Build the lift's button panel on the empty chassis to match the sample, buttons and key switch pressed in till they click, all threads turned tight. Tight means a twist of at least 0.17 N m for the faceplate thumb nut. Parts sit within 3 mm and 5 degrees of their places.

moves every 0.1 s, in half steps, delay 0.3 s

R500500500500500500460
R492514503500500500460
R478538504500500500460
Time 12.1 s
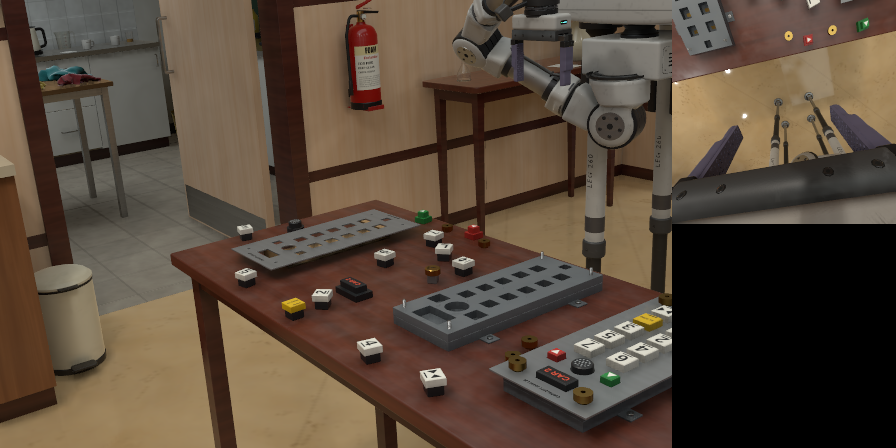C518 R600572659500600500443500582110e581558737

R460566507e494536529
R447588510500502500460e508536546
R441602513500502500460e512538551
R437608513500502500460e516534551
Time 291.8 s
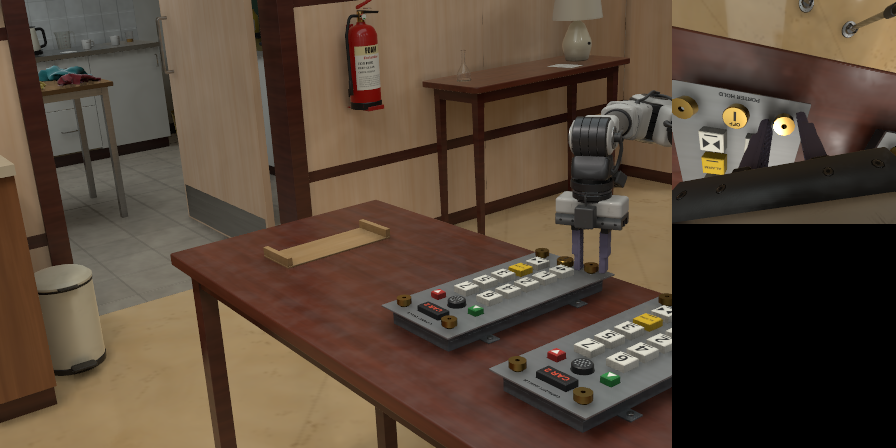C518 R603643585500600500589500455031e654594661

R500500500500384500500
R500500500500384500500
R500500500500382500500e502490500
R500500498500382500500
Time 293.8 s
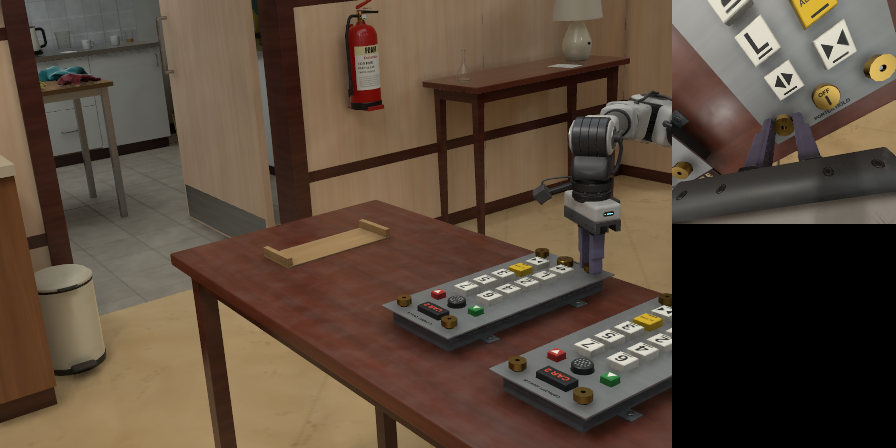C518 R603643585500600500490500599023e653594661

R500500498500618500500
R500500498500616500500
R500500498502616500500
R500500498502618500500
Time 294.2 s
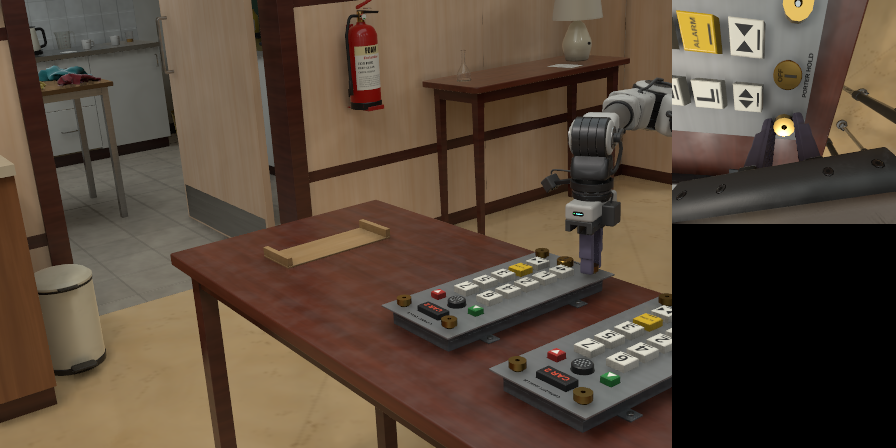C518 R603643586500600500570500572023e655588661

R500500498500618500500
R500500498500616500500
R500500498500616500500
R500500498500616500500e502488496
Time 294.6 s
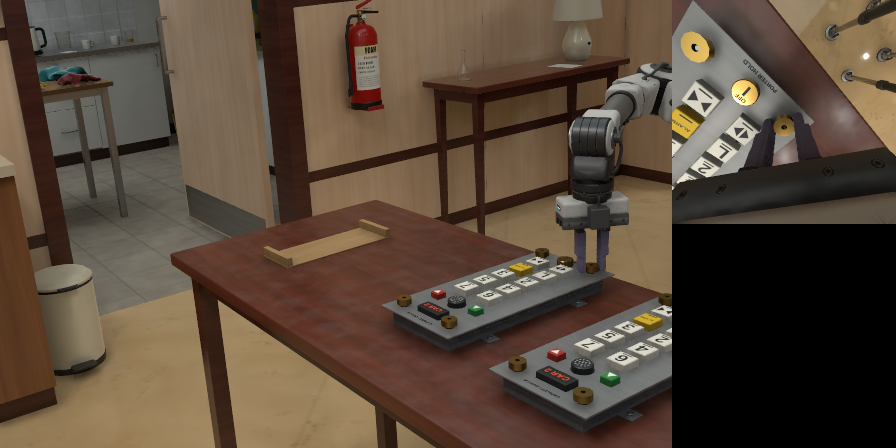C518 R603643586500600501600500493023e656580659

R498500498500618500500
R498500498500618500500e498508502
R498500498500616502500e498506500
R498500498502616502500e500492498
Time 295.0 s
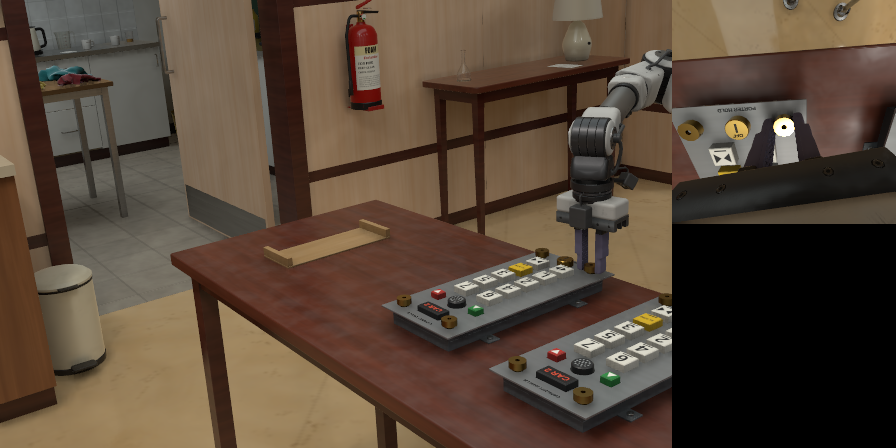C518 R603643586500600500559500419023e658574658

R498500498502618500500e498500502
R498500498500618500500e498496496
R498500500500616500500e498506500
R498500500502616500500e498500500
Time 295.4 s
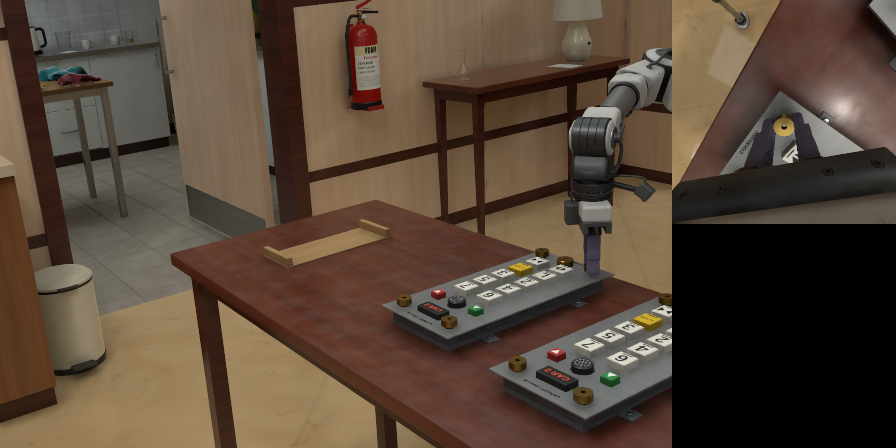C518 R603643585500600500476500403023e658573658

R498500500502618500500e496508502
R498500500502610500500e496504500
R500500500500568500500
R500500500500524500500
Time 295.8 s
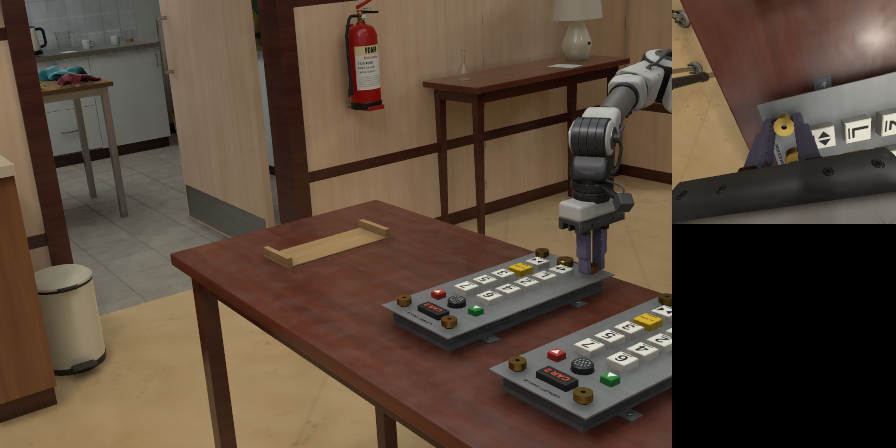C518 R603643585500600500410500456023e658573658

hold
hold
R500500500500500500510
R500500500500500500508
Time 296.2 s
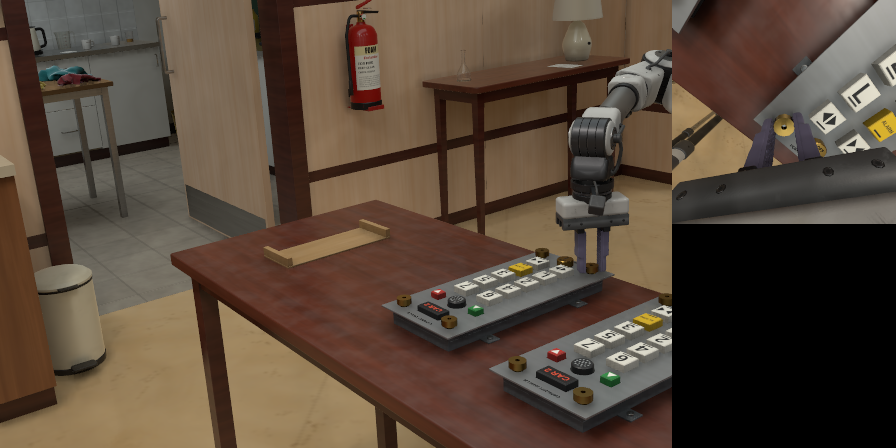C518 R603643585500600500400500496023e658573658

hold
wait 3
R500500500500492500500
R500500500500452500500
R500500500500408500500
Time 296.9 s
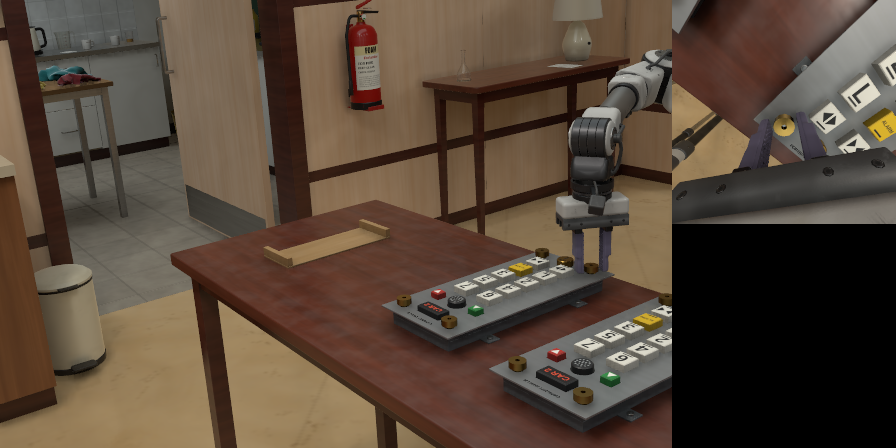C518 R603643585500600500400500496031e658573658

R498500500500388500500
R498500500500384500500e491544511
R500500500500382500500
R500500500500382500500
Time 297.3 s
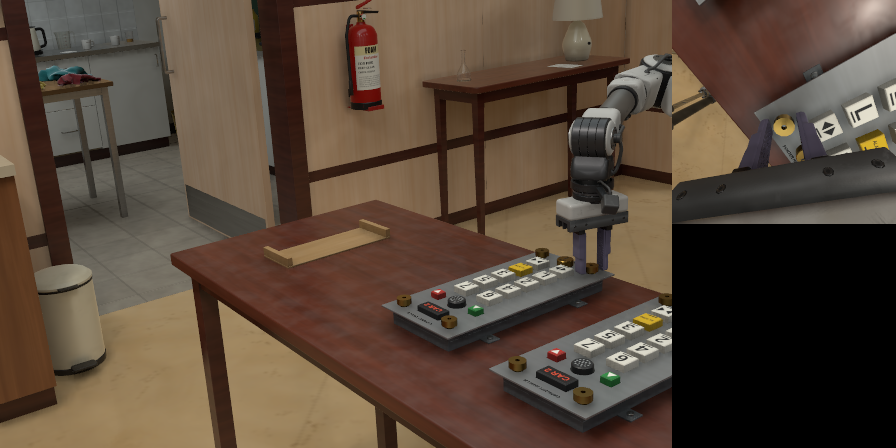C518 R603643585500600500408500462031e657577659

R500500500500384500500
R500500500498384500500
R500500500498384500500
R500500500500384500500
